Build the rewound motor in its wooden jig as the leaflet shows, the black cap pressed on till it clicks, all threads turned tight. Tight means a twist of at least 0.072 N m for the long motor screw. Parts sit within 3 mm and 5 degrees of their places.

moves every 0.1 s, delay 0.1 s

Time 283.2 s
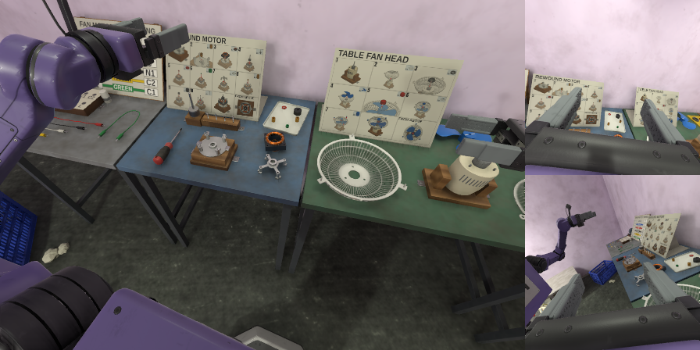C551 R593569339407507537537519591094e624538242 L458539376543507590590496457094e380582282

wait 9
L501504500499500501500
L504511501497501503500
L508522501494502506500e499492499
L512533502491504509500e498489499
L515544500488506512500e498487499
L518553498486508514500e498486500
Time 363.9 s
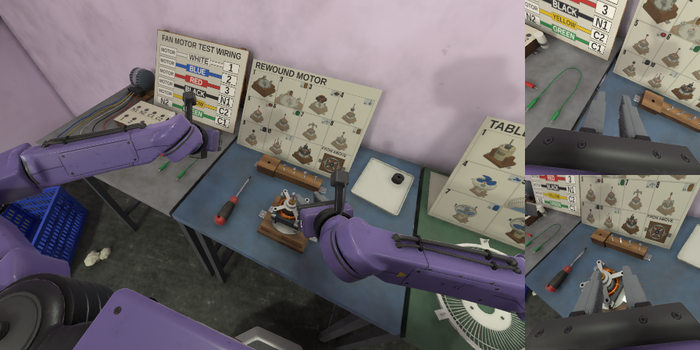C551 R533614332487559580599500516035e618585263 L470610379513567573598500482024e388570301

R565516524500508500503
R565516525500508500500
R564517526500508500500
R563517527500507500500e511506473
R562518528500507500505
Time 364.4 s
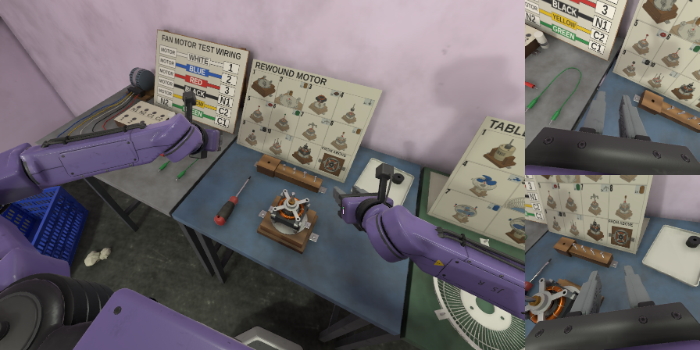C551 R559621342496559581600500505038e628586248 L470610379513567573598500482024e388570301

R561519531500507500500
R559520532500507500500
R558520534501507500500
R556520536501507499505
R556521537501507499500
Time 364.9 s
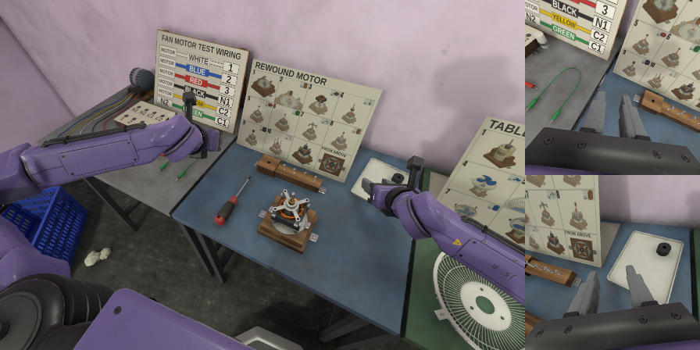C551 R584629355503559581600500495048e630588242 L470610379513567573598500482024e388570301

R555521537500506500500
R555522537500506500500
R553521537500506500504
R549519534501506500500e488509518
R543516529501505500500e488509517
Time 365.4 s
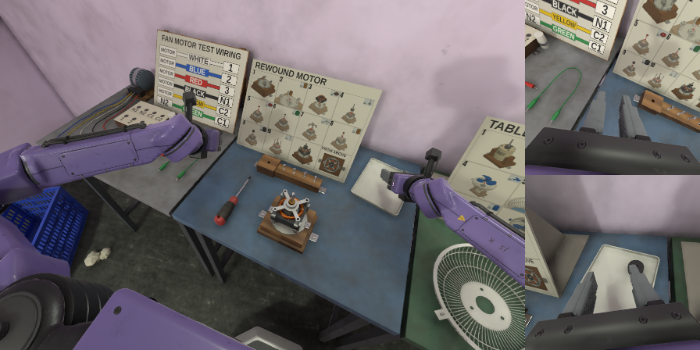C551 R607638371511559580599500486052e627590247 L470610379513567573598500482024e388570301

R531512521500504500500
R520508513
R509503507
hold
hold
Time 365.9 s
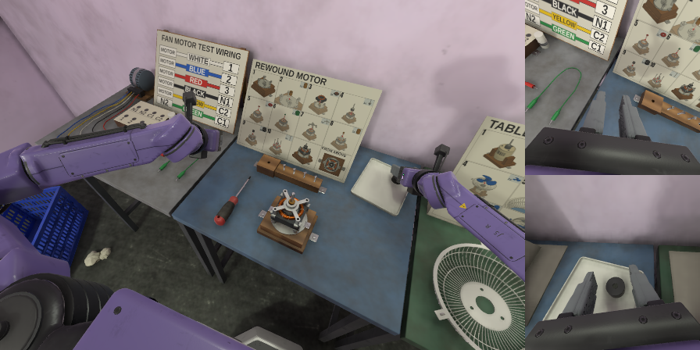C551 R617642378514559579598500482052e623592253 L470610379513567573598500482024e388570301

hold
hold
hold
R499500500
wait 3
R500508501
R500515501
R500521500
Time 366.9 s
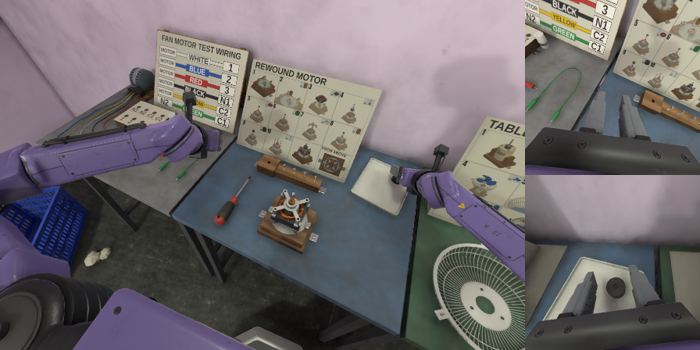C551 R617643378514559579598500482052e623592254 L470610379513567573598500482024e388570301

R500519500
R500513499
hold
hold
hold
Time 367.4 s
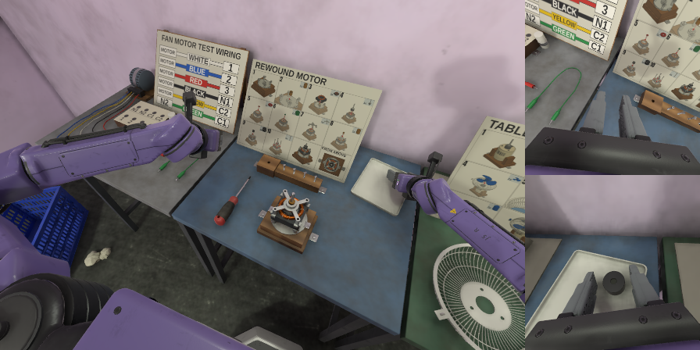C551 R617649378514559579598500482052e621595254 L470610379513567573598500482024e388570301

R500500500500500500460
R500500500500500500460
R500500500500500500460
R500500500500500500490
R500500500500500500490
R500500500500500500490
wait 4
R498486499
R493473496
